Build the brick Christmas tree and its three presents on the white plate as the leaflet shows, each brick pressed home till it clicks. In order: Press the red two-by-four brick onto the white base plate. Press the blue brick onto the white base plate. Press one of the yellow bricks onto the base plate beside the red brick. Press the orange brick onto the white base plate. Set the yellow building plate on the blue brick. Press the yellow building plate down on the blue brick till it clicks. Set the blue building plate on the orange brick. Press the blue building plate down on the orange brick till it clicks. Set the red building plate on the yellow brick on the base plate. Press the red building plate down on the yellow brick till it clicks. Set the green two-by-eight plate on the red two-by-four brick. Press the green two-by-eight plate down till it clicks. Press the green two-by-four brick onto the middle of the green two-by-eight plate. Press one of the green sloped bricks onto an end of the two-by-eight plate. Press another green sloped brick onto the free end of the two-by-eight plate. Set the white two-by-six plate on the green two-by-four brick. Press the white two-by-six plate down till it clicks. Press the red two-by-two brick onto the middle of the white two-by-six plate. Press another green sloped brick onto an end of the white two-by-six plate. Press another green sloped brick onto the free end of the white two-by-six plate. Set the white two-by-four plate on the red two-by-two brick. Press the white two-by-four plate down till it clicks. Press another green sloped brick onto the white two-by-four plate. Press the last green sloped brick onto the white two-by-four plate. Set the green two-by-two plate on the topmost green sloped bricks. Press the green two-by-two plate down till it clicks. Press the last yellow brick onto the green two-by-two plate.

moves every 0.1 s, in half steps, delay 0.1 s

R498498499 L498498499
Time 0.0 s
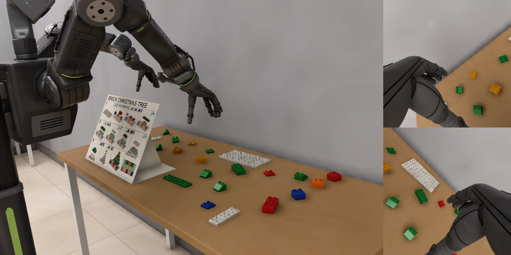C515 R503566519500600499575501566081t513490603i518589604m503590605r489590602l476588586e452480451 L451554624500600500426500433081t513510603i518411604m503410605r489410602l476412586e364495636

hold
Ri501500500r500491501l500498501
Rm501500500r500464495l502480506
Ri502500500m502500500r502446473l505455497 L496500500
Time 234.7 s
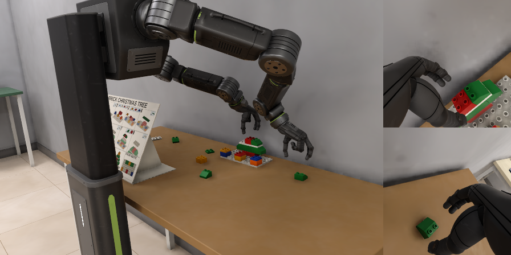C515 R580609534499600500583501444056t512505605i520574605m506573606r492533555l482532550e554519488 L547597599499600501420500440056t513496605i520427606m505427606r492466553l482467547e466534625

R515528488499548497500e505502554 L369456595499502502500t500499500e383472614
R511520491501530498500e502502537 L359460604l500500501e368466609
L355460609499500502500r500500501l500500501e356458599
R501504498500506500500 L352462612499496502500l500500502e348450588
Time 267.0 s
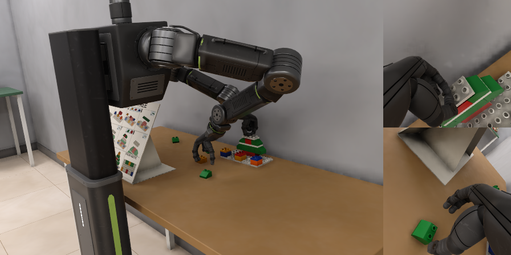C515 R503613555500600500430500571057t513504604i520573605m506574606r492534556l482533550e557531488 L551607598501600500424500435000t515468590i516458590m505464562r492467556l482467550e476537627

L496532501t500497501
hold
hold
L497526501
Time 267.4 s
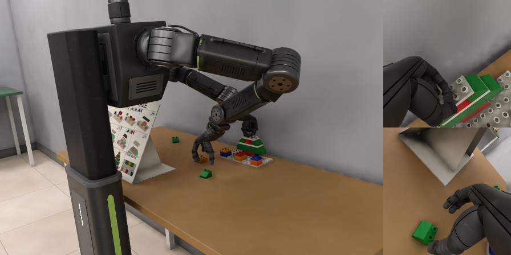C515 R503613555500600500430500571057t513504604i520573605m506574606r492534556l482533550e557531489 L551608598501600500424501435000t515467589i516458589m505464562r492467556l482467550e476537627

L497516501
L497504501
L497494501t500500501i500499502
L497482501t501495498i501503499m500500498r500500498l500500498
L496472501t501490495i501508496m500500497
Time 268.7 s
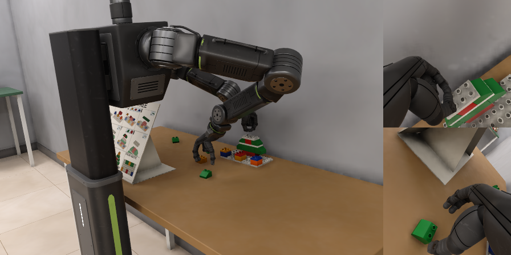C515 R503613555500600500430500571057t513504604i520573605m506574606r492534556l482533550e557531488 L551603598500600500424500435000t514466590i516458591m505464555r492467550l482466545e476534628

R498520499t500505500i500495500m500495500 L481480513500502500500t501502501i500497501m500500501r500499500
R499538497t500505500 L463464528500506500500t499517506i498480505m500500502r500500502l500500502e475466542
R498550499501500498500t500505500i500495500m500495500 L437458548500514500500t498529505i496469505m500500505r500499504l500501503e453440571
R496552499t500505500i500495500m500494500 L413462570500520500500i496472503m500500505e431432586
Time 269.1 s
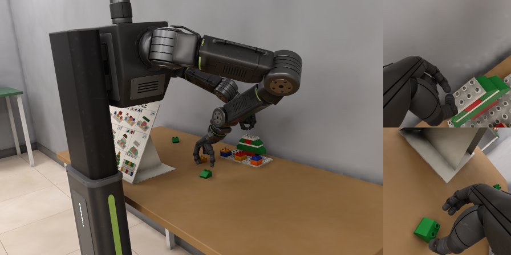C515 R503618555499600500430500571047t513509604i520568605m506569606r492534556l482533550e556534489 L547599601500600500422500438015t514480595i515441596m505464556r492467551l482467546e473530634

R498544499t500505500i500495500m500494500 L392470588500528500500m500500505r500500503l500500501e396440600
R496534499t500504500i500495500m500494500 L377476600499534502500i499495500m500500504l500500501e363454604
Rt500504500i500495500m500494500 L368480609499538502500i500499500r500500502l501500501
R498510499t500504500i500495500m500494500 L362480614499538502500
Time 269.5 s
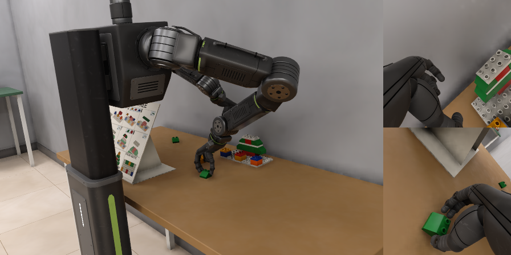C515 R503624555500600500430500571034t513515604i520562605m506561606r492534556l482533550e555537490 L530595616500600501413500451037t512495595i512426596m505464562r492466554l482467548e455522649

Rt500504500i500495500m500494500 L360480615497538501500l500500501
Rt500504500i500495500m500494499 L359478617497534501500l500500502e309452547
R498500499t500499500i500495500m500499499 L360478619500530500500e311450527
Rt500505499i500498499m499496498 L362476620500526500500e316458507
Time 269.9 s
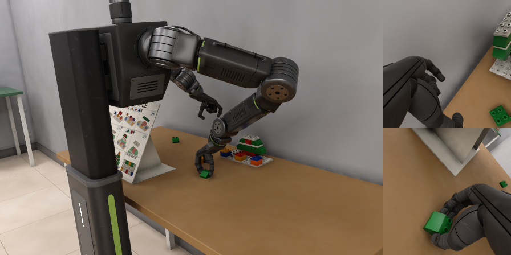C515 R503624555500600500430500571029t513516605i520557606m506557606r492534556l482533550e555538490 L508592634500600500405500468038t512495595i513426596m505464562r492466555l482467550e425515659

Rt501516496i499494498m499493497r500500498l500500498 L365478619500520500500e320474489
Rt502526493i499491497m499489496 L368480622498516499500e327492473
Rt502527492i498489497m500488496r500500497 L370492623498512499500e344506462
Ri499488496m500487495l501500498 L373510624500508500500
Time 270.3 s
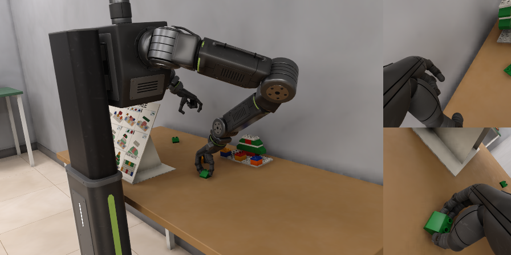C515 R503624555500600500430500571026t513518604i520557605m505557605r492534554l482533548e555538490 L488589653500600499402500478038t512495595i513426596m505464562r492466555l482467550e398513656

Rr500500498 L391548609
Rr500500498l501500498 L413584589502504501500
Rr500500498l500500498 L444602559
L465600535
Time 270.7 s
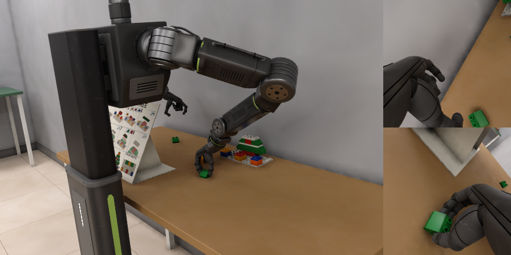C515 R503624555500600500430500571026t512518604i521556605m506557605r492534551l483533546e555538490 L473599668500600499402500481038t512495595i513426596m505464562r492466555l482467550e389515653

Ri498489497r500500498l500500498 L482570515
L492540504
hold
Rt503525492r500501498l500501499 L499504497
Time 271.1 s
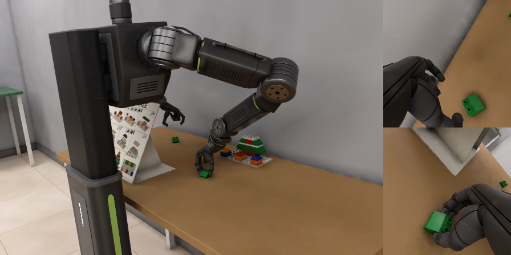C515 R503624555500600500430500571026t513518604i520557605m506557605r492534549l482533544e555538490 L471608670500600500402500481038t512495595i513426596m505464562r492466555l482467550e392517654

hold
hold
hold
hold
R501500496 L501498496
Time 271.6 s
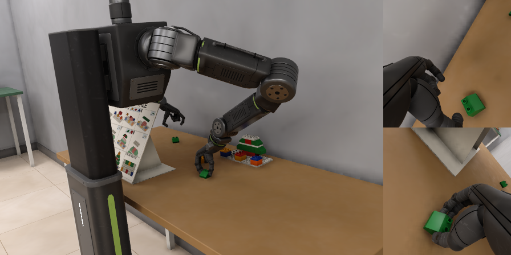C515 R503624555500600500430500571026t513518604i520557605m506557605r492535548l482534543e555538490 L471608670500600500402500481038t512495595i513426596m505464562r492466555l482467550e392517654

Ri498488496r499501499l500501499
hold
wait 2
Li500500501m500500501
Lt501503504i501496505m499499510
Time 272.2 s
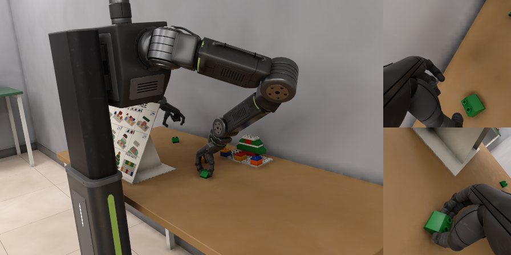C515 R503625555500600500430500571026t513518604i520557605m506557605r491535547l482535543e555538490 L471608670500600500402500481038t512495595i513426596m505464563r492466555l482467550e392517654

Lt501508508i504490508m499488529
Lt501513508i506487507m499468539
Lt501511504i505491503m501451531
Lt500506501i504496501m501462515
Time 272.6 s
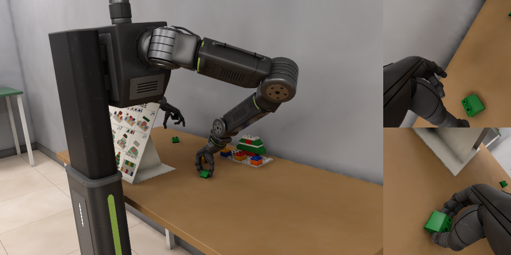C515 R503625555500600500430500571026t513518604i520557605m506557605r491535547l482535543e555538490 L471608670500600500402500481071t514507604i518411604m504436603r492466555l482467550e392517654

Lt499503499m501477502
Lm500490499
hold
hold
